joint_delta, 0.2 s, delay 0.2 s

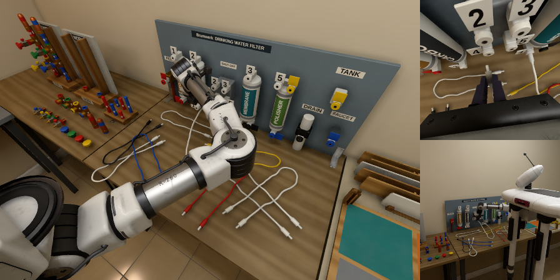R joints 34 94 -88 95 70 -79 61, 865 122 159, 45 0 -89, 1 -100 1, 12. Torso joints 659. Base. Camera 294 -296 684, 57 39 -72, 54 -84 -4

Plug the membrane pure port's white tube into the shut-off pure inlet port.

R494499500479499501493488 B500500500
